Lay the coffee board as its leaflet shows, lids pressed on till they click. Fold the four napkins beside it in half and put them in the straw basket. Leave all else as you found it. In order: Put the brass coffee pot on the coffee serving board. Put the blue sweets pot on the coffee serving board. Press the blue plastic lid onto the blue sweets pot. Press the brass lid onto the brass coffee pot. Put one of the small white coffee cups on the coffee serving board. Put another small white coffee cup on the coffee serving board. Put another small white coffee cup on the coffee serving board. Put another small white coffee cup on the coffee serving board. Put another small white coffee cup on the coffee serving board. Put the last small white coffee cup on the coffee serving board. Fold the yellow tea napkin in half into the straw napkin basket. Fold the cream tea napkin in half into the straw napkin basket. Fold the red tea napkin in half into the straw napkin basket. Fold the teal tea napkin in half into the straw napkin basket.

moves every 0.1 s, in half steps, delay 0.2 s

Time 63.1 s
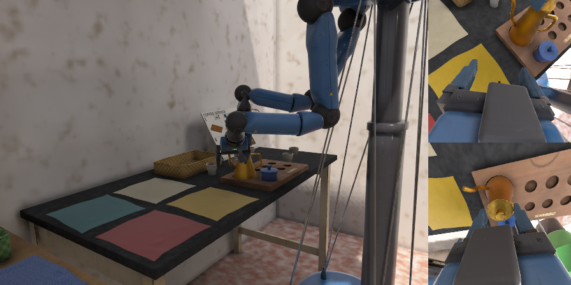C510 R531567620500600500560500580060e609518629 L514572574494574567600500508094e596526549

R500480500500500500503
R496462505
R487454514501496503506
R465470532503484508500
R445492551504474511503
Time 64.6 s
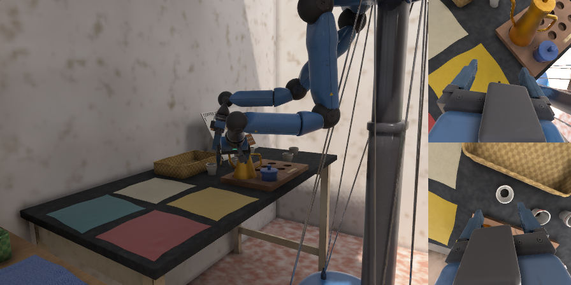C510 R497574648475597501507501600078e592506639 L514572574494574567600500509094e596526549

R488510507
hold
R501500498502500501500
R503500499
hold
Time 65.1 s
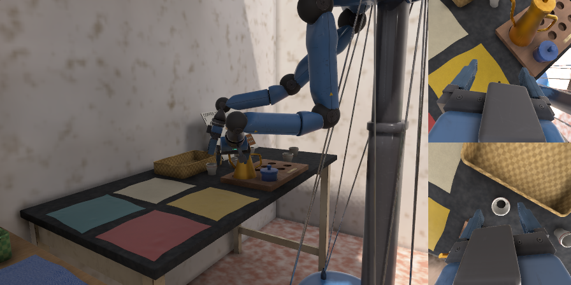C510 R492579652470595499498500600078e586501642 L514572574494574567600500508094e596526549

hold
hold
R500508500e500508500 L500508500e500508500
R500524500e500522500 L500524500e500524500
R500540500e497534501 L500538500e500536500
R500550500e496536500 L500548500e500540500
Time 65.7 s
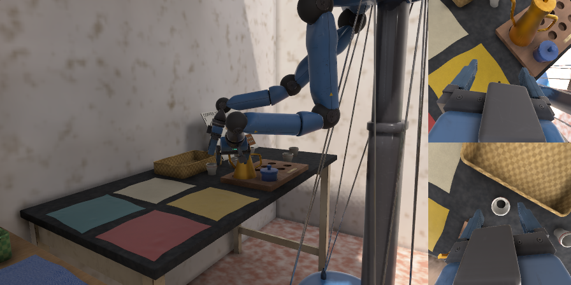C510 R493579652470595500498500600078e586502642 L514573574494574567600500508094e596527549

R498548499e496536500 L500550500e500540500
R498540499e498538499 L500544500e500540500
R500536500e502542501 L500536500e500540500
R502536501e502542501 L501536498e500540500
R502532501e503542499 L503532499e500540500
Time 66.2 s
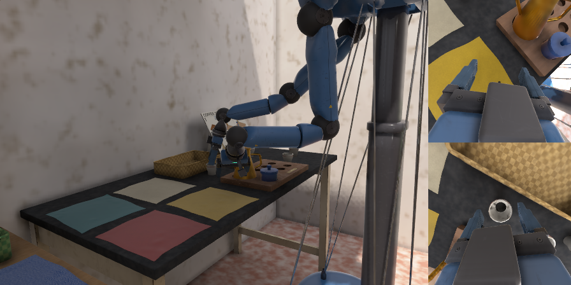C510 R492592652470595500498500600078e586512642 L514585574494574567600500508094e596537549

R500520500e504538500 L502518501e502532501
hold
L500500500
hold
hold
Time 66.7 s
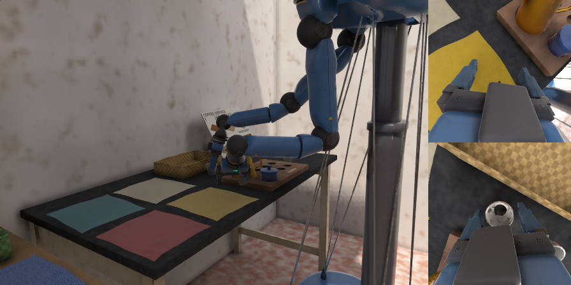C510 R492599652470595500498500600078e586521642 L514592574494574567600500509094e596546549

hold
R500500500500500500496
hold
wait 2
R502500501500500500496
hold
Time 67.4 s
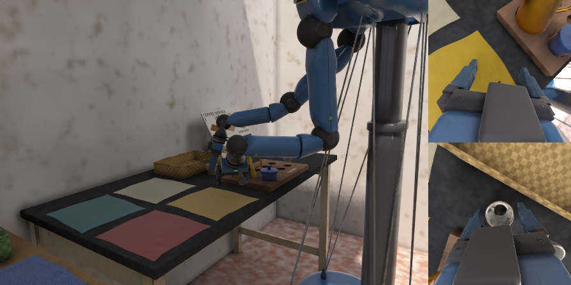C510 R492599652470595500498500600074e586521642 L514592574494574567600500508094e596546549

R500500500500500500496
hold
R501500498500500500496
hold
R500498500500500500496
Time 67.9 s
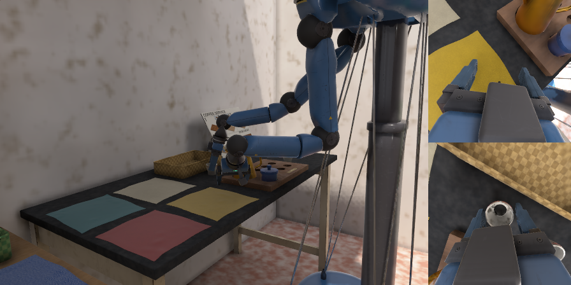C510 R492599652470595500498500600066e586521642 L514592574494574567600500508094e596546549

hold
R500500500500500500496
hold
R500500500500500500496
hold
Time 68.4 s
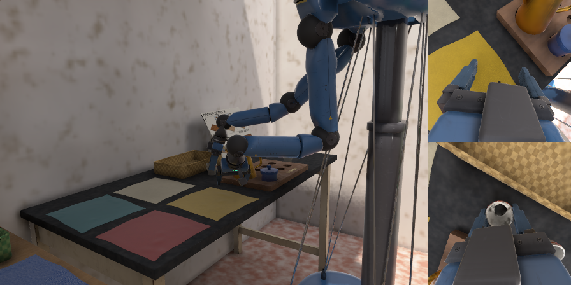C510 R492599652470595500498500600055e586521642 L514592574494574567600500508094e596546549

R500500500500500500496
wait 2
R500492500
R502482501
R502468501
R504456500
R522452500
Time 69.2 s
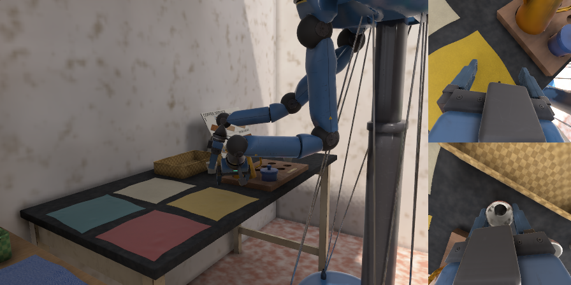C510 R493596652470595500498500600054e587522642 L514592574494574567600500508094e596546549

R546460502
R572476503
R591490503
R598498504
R598500502
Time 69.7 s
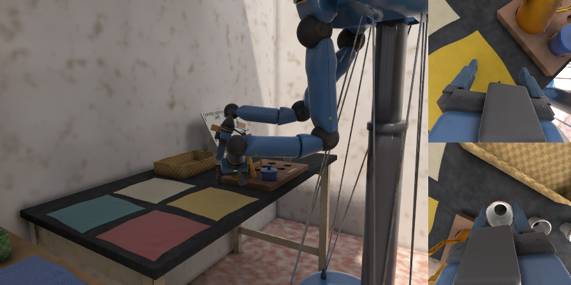C510 R505586652470595500498500600054e599531641 L514592574494574567600500508094e596546549

R597500495
R597502486
R594502474
R589504462
R576508461
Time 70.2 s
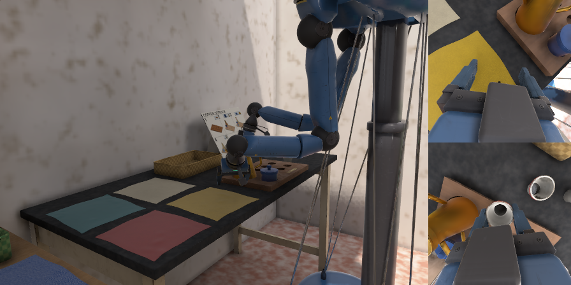C510 R532586650470595500498500600054e624543638 L514592574494574567600500508094e596546549

R561514465
R534520479
R512524493
R501520498
R498512499
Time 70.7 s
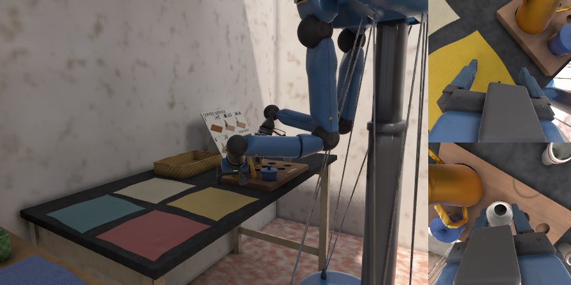C510 R547589642470595500498499600054e643546634 L514592574494574567600500508094e596546549

hold
R502500501
hold
R500500500
hold
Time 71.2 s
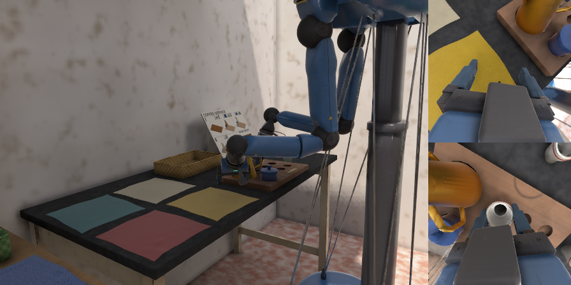C510 R547591642470595500498500600054e644546634 L514592574494574567600500508094e596546549

hold
R499504502
R499508502
R500510500
R500512500
R500514500
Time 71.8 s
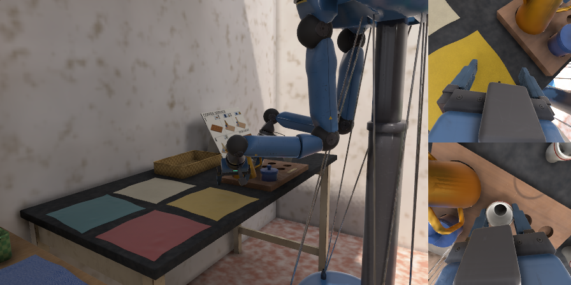C510 R547593642470595500498500600054e643546634 L514592574494574567600500508094e596546549

R500510500
R500504500
hold
hold
R500500500500500500516
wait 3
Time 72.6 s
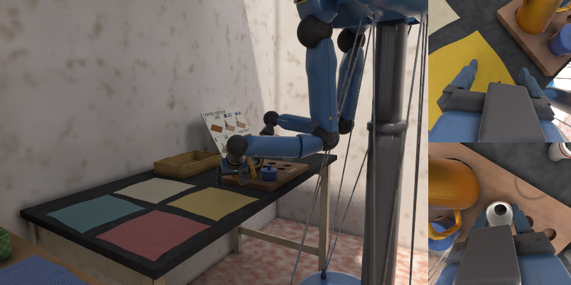C510 R547595642470595500498500600054e644546634 L514592574494574567600500508094e596546549

hold
hold
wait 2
R500492500
R500482500
R500466500
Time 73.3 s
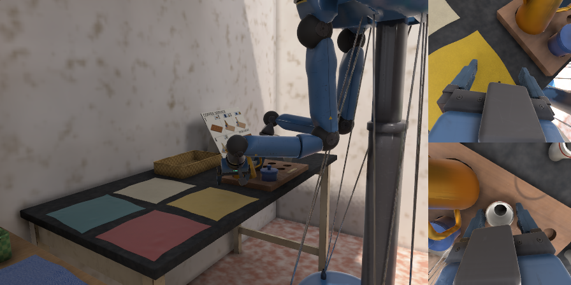C510 R547596642470595500498500600070e644546634 L514592574494574567600500508094e596546549

R499454502
R489454515500498500500
R476462533500496500503
R460480552500492500500
R450498565500490500505
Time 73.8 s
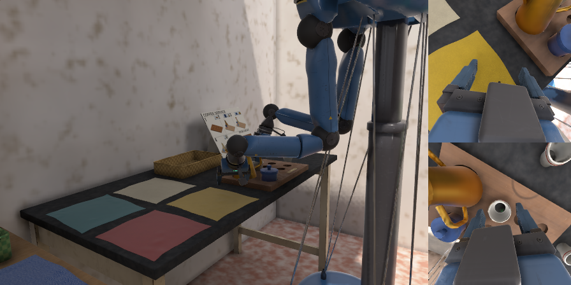C510 R546586644470595500497500600070e641546634 L514592574494574567600500508094e596546549

R444504571500490500500
R444504571500490500500
R445504569500490500500
R448506568500490500504
R451510565500492500500
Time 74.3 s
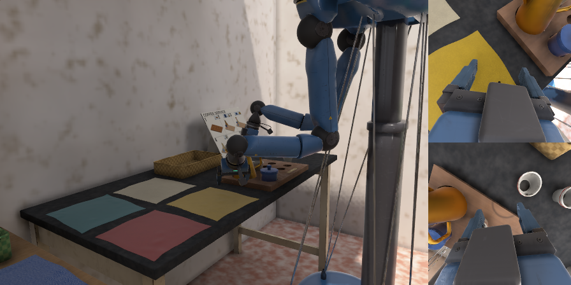C510 R533585661470595496489500599075e625543641 L514592574494574567600500509094e596546549

R457518557502492501500
R472530536
R490538513
R499540502
R503538499
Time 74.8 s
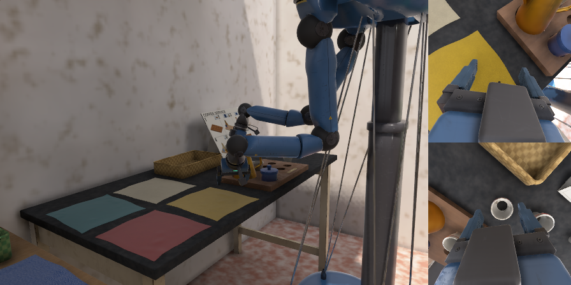C510 R520589677471596494481500598079e611537649 L514592574494574567600500509094e596546549

R501528498
R501518498
R500508500
hold
hold
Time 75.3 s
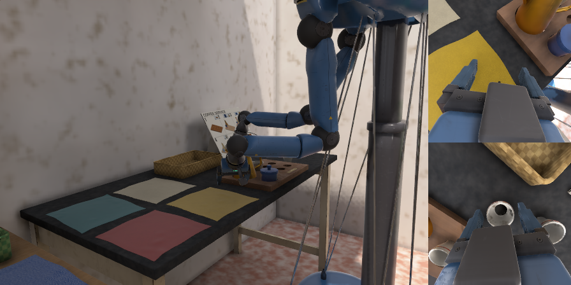C510 R520598677471595495481500598079e611537650 L514592574494574567600500508094e596546549

R500498500500500500496
hold
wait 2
R500500500500500500496
hold
R501500498500500500496
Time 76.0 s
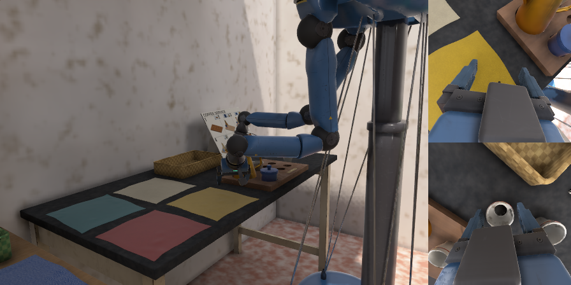C510 R520598677471595495481500598075e611537650 L514592574494574567600500508094e596546549

hold
R500500500500500500496
hold
R500498500500500500496
hold
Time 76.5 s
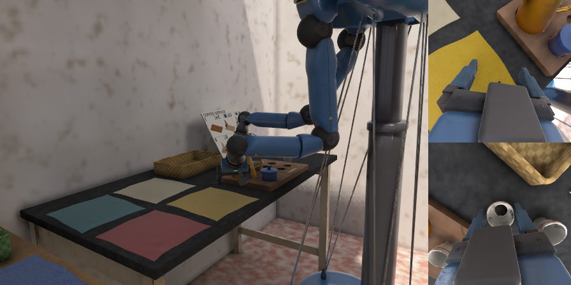C510 R520599677471595495481500598063e611537649 L514592574494574567600500508094e596546549

R502500501500500500496
hold
R500500500500500500496
hold
R500500500500500500496
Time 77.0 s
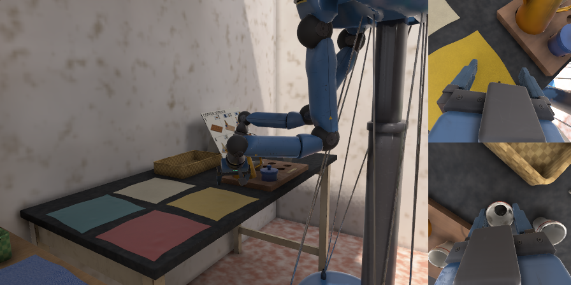C510 R520598677471595495481500598056e611537650 L514592574494574567600500508094e596546549

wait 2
R500492500
R500484500
R500470500
R503458499
R517454492
R535458486
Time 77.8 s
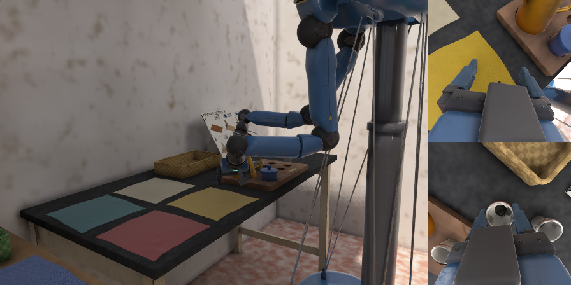C510 R520595677471595495481500598055e611537649 L514592574494574567600500508094e596546549

R559474479
R575490472
R583498464
R583498460
R580500454
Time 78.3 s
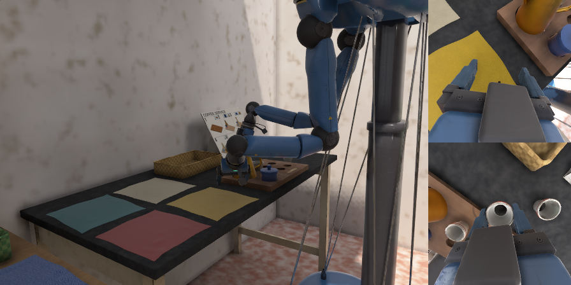C510 R532586673471595495481499598055e622542645 L514592574494574567600500508094e596546549

R572504450
R565508451
R555512458
R534518474
R512520493
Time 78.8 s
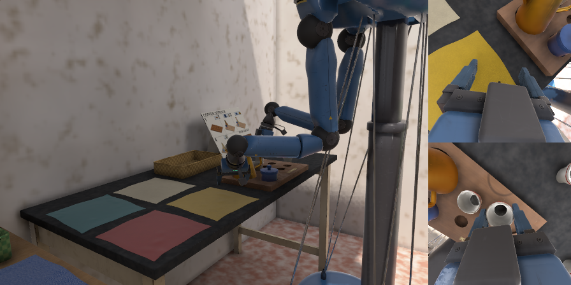C510 R553587660470595495481499598055e644546635 L514592574494574567600500508094e596546549

R500518500
R497512501
hold
hold
hold
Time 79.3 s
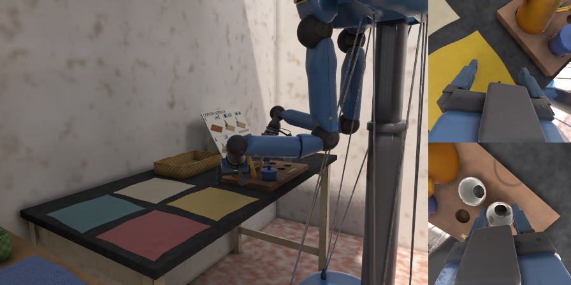C510 R558591657471595495481500598055e649547633 L514592574494574567600500508094e596546549

R501500498
R500504500
R502508501
R502512501
R500512500
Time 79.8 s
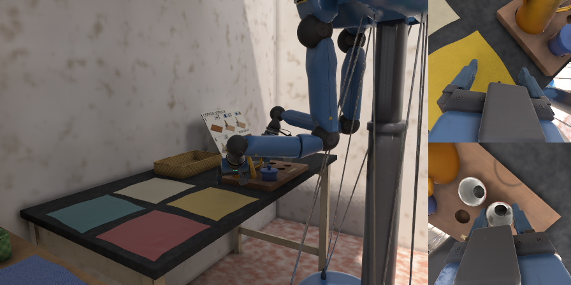C510 R558592657471595495481500598055e650547633 L514592574494574567600500508094e596546549

R500512500
R500508500
R501506498
hold
hold
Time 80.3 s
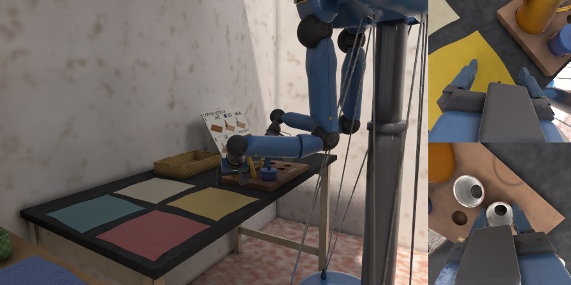C510 R558595657471595495481500598055e650547633 L514592574494574567600500508094e596546549

R500500500500500500512
hold
hold
hold
hold
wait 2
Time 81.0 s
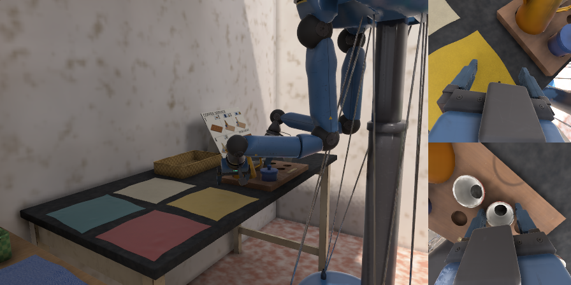C510 R558596657471595495481500598067e650547633 L514592574494574567600500508094e596546549

hold
R500492500
R500480500
R500466500
R498456504
R489454519
R478462536500500500503
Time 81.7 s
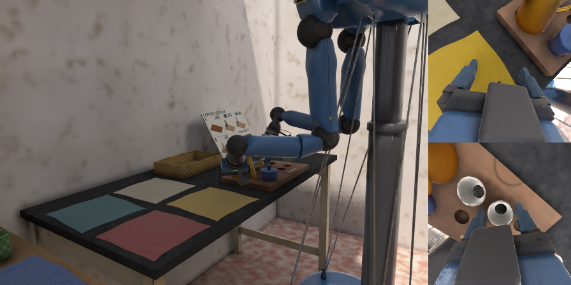C510 R558591657471595495481500598067e650547633 L514592574494574567600500508094e596546549

R466480557
R457498573498500499506
R452504577
R454504578500500500505
R454502578
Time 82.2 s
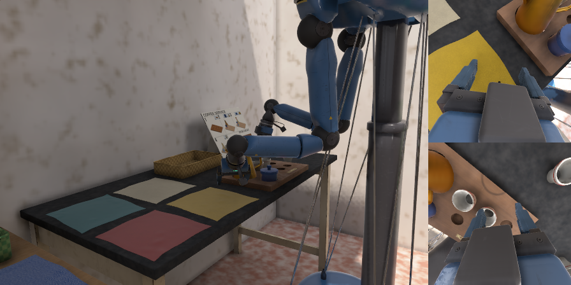C510 R551584669471595494481500598070e638546639 L514592574494574567600500509094e596546549

R454502578
R454502578
R454504578502500501505
R457510573
R462518562
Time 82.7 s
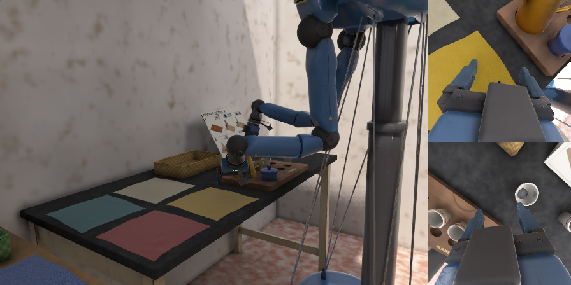C510 R538585691471595494481501598075e621540651 L514592574494574567600500509094e596546549

R478528538
R491536514
R498540504
R500538500
R501530498
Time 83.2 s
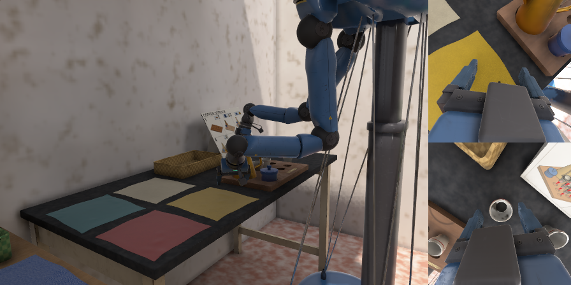C510 R530592704471595494481500598080e611534661 L514592574494574567600500508094e596546549

R501518498
R500508500
R500502500
hold
hold
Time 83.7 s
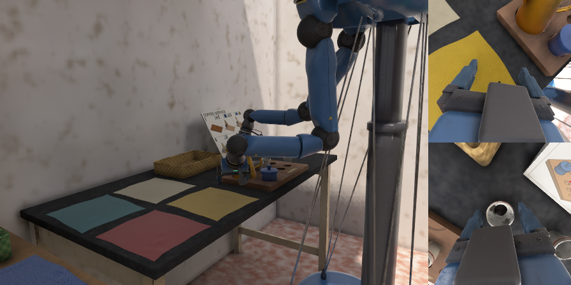C510 R530599704471595494481500598080e611534661 L514592574494574567600500508094e596546549

R501500498500500500496
hold
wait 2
R502498501500500500496
hold
R500500500500500500496
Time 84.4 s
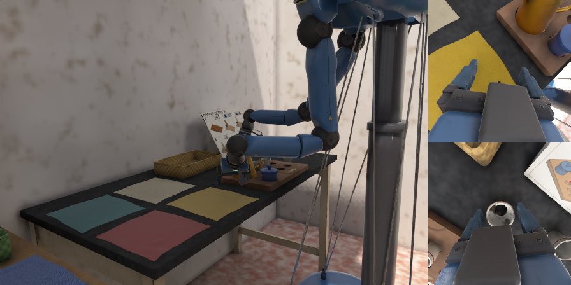C510 R530599704471595494481500598076e611534661 L514592574494574567600500508094e596546549

hold
R500500500500500500496
hold
R500498500500500500496
hold
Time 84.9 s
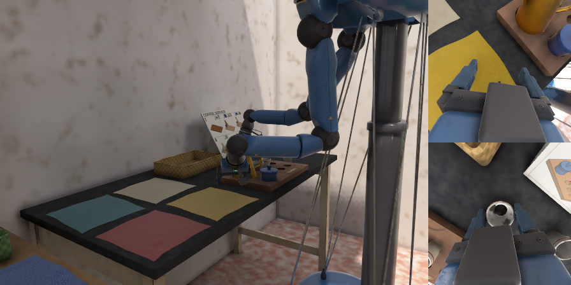C510 R530599704471595494481500598064e611534661 L514592574494574567600500508094e596546549

R500500500500500500496
R500500500
R500500500500500500496
hold
hold
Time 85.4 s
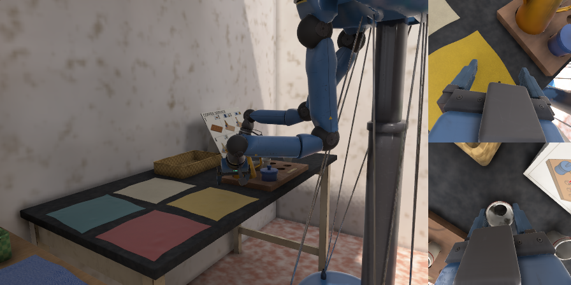C510 R530599704471595494481500598056e611534661 L514592574494574567600500508094e596546549

hold
R500498500500500500496
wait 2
R500492500
R501482498
R503466499
R506454496
R521454483
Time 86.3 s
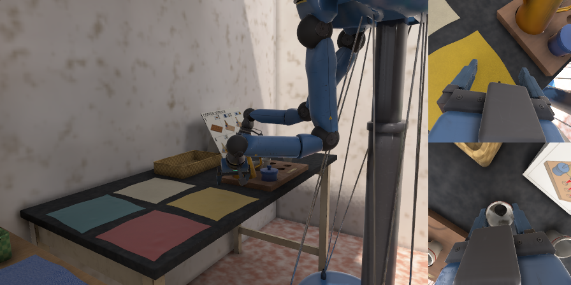C510 R530597704471595494481500598055e611534661 L514592574494574567600500508094e596546549

R540464466
R560480449
R571492439
R577500435
R578502433
